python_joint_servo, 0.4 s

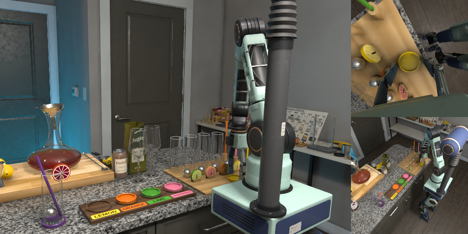R joints 14 21 -20 131 14 30 61, 334 -187 960, 0 0 -100, -97 26 0, 82. Torso joints 424. Base. Camera -521 728 1397, 81 -56 -16, -57 -82 2
arm.servo_j([0.240, 0.361, -0.346, 2.283, 0.243, 0.526, 1.059])
arm.gripper.move(0.082)
torso.move(0.424)
base.move(0.000, 0.000, 0.000)

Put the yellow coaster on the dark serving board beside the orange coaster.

arm.servo_j([0.247, 0.373, -0.339, 2.287, 0.254, 0.510, 1.050])
